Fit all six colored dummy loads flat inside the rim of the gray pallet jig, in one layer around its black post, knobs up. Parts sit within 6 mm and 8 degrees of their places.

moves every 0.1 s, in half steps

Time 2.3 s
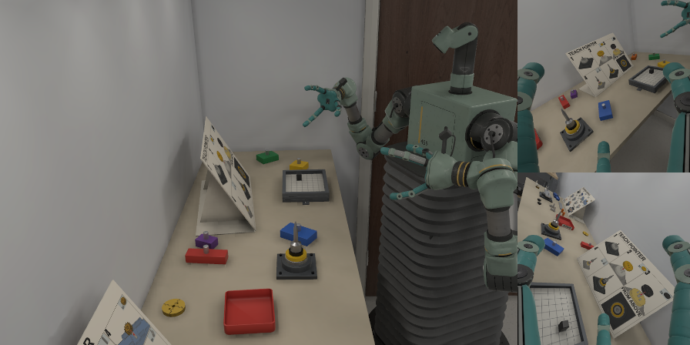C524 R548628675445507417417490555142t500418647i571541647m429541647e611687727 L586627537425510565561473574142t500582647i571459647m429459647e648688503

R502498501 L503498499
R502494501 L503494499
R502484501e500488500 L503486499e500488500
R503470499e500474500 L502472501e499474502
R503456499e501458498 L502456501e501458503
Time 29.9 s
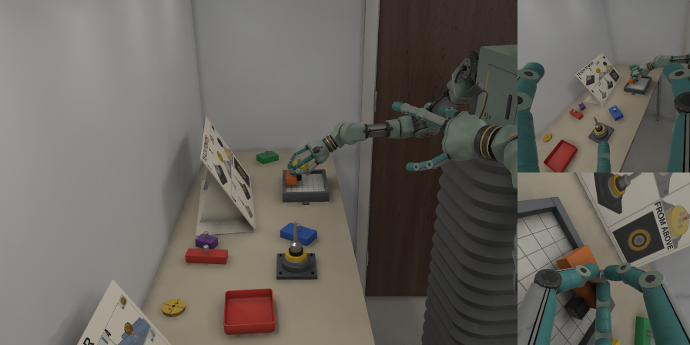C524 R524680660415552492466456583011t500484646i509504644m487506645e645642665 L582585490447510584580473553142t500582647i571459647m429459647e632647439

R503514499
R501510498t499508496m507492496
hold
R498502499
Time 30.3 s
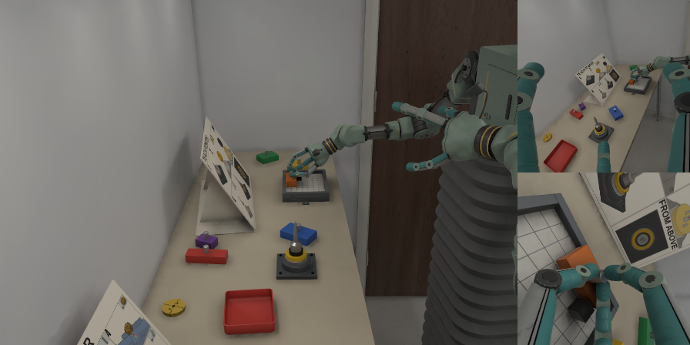C524 R524682660415552492466456583011t500484646i509504644m487507646e645643665 L582585490447510584580473553142t500582647i571459647m429459647e632647439

hold
R500500500
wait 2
R503498499t499506497m505494496
R503500499t500502499m502498499
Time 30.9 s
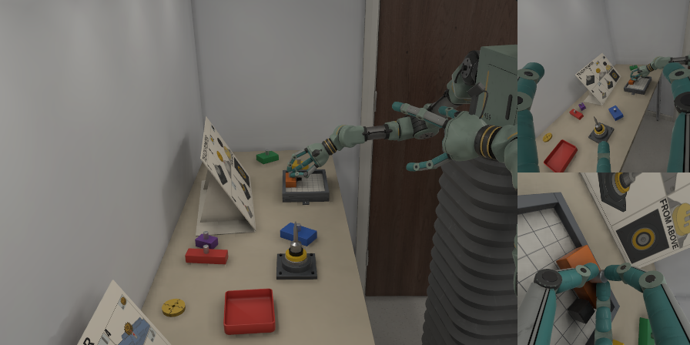C524 R524682660415552493466456583011t500484646i509504644m487507645e644643664 L582585490447510584580473553142t500582647i571459647m429459647e632647439

Rt500499500i501500500m499500500
R503498499t500498500i502501500m498501500
Rt500497500i503502500m497501500
R501494498t500496500i504503500m496502500
R501480498t500487501i514508502m488506501
R504462501t500482501i519512502m484510501
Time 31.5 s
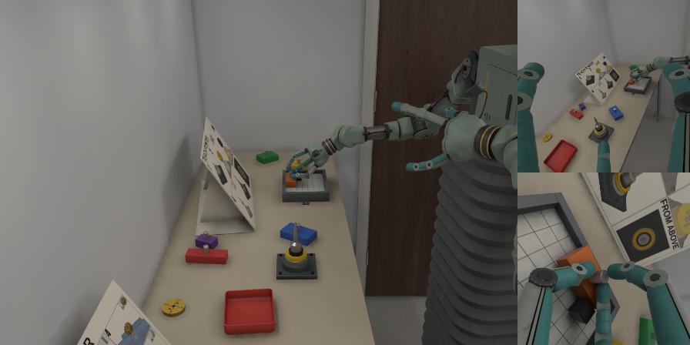C524 R524682660415552492466456583023t500478646i514508644m482510646e644643664 L582585490447511584580473553142t500582647i571459647m429459647e632647439

R516446519500506500500t500486501i517510502
R530440538499514497500t500492500i511507501
R548452559499526497500
R559468574499534497500m498501500
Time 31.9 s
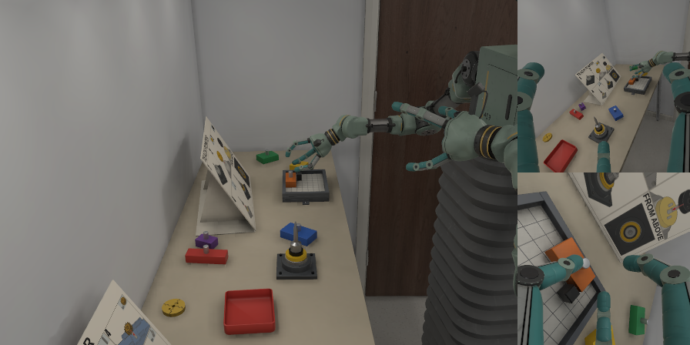C524 R528673666415553498471457585056t500464647i531518646m469518647e648641667 L582585490447510584580473553142t500582647i571459647m429459647e632647439

R564488579500540496500
R561496580500544496500
R555504579498544495500
R552512580497544497500
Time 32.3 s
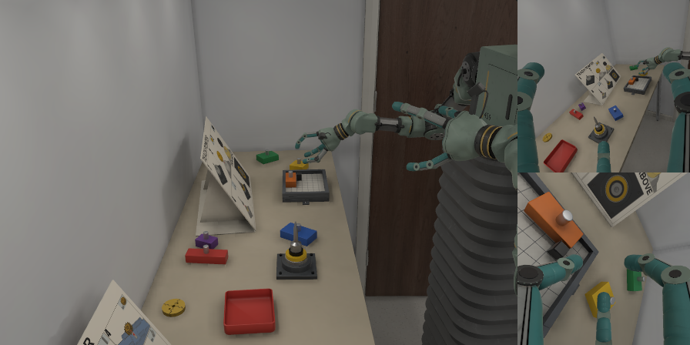C524 R538672680419555518491458590057t500463647i531518646m468518647e656645664 L582585490447510584580473553142t500582647i571459647m429459647e632647439

R546518585499542497500
R540526584499540497500
R521528573499530497500
R502528555499520497500
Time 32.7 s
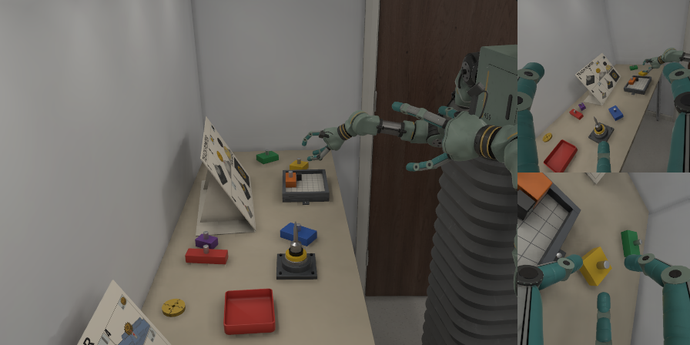C524 R545677695426557535511459591057t500463647i531518646m468518647e657650660 L582585490447510584580473553142t500582647i571459647m429459647e632647439

R495518530
R497508514
R501500503
hold
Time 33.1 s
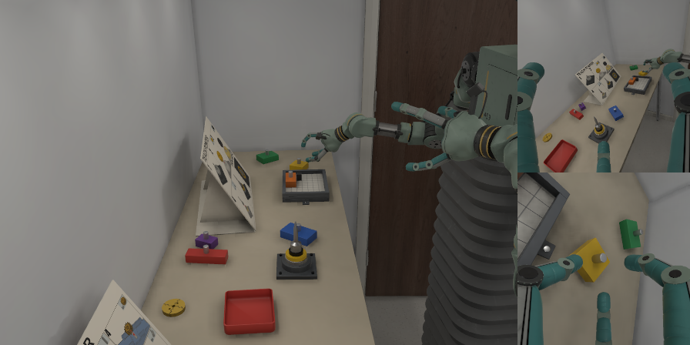C524 R544680699428558538515459590057t500463647i531518646m468518647e655650659 L582585490447511584580473553142t500582647i571459647m429459647e632647439

hold
R471512514502502501500t500508500i493496500m507496500
R442528527t500512500i490494500m510494500
R435538528t500512500i490494500m511494500
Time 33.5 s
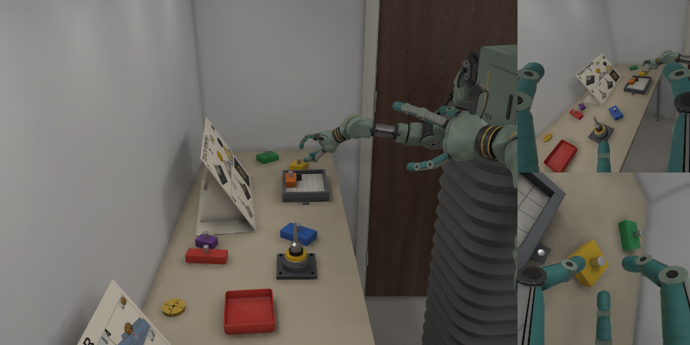C524 R540682701428557539515459590046t500469647i527516647m473516647e650650658 L582585490447510584580473554142t500582647i571459647m429459647e632647439

R455534521t500512500i490494500m511494500
R479526511t500512500i490494500m511494500
R495516502t500502499i498499499m503498499
Rt500505498i493496497m507496497
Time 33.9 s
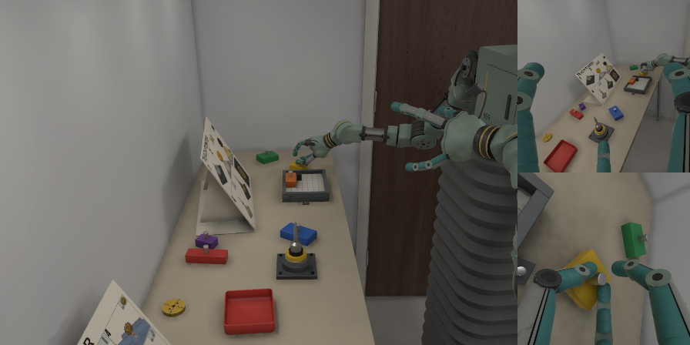C524 R534687704428557539516459590021t500483647i516509647m484510647e643649657 L582585490447511584580473554142t500582647i571459647m429459647e632647439

Rt500501500i498499500m502499500
R503498499t500505499i495497499m505497499
Rt500507498i493496497m507495497
Rt500509496i491495495m510493494
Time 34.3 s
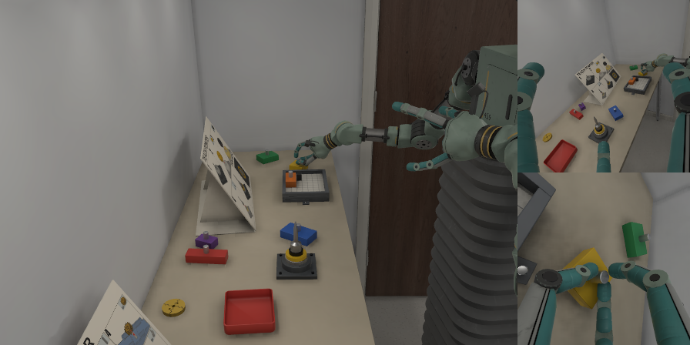C524 R534688704428557539516459590016t500484646i513508646m486509646e643650657 L582585490447510584580473553142t500582647i571459647m429459647e632647439

hold
Rm509493495
Ri497498499
Rt500504499i500500501m506494497
hold
Rt500505498
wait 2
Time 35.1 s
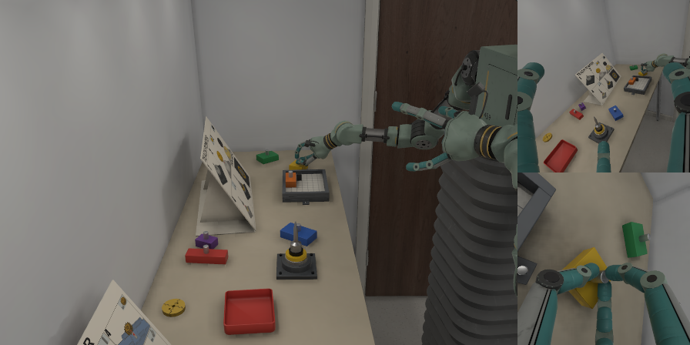C524 R534688704428557539516459590011t500485646i509505644m487509646e643650657 L582585490447510584580473553142t500582647i571459647m429459647e632647439

R501480498
R501462496
R503438482500496500500m505493496
R505424459500490500500
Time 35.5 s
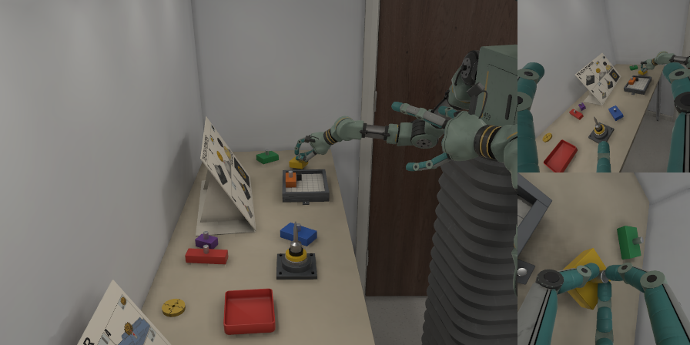C524 R534682702427557538515459590011t500485646i509505644m487508646e644649658 L582585490447511584580473553142t500582647i571459647m429459647e632647439

R508422430499480502500i498500499m506492496
R509432405499472502500t500507497i497499498m507492495
R511444390501466503500i496499498m508491495
R510454381502464501500t500508496
